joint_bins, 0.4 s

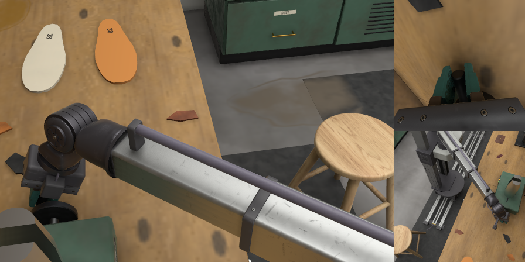R joints 40 197 197 18 -69 -133, 739 -514 914, 45 -1 -89, -89 1 -45, 20. Torso joints 607. Camera 552 46 1621, -12 -68 -72, -98 17 0

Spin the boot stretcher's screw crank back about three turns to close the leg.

127 131 131 110 109 134 48 129
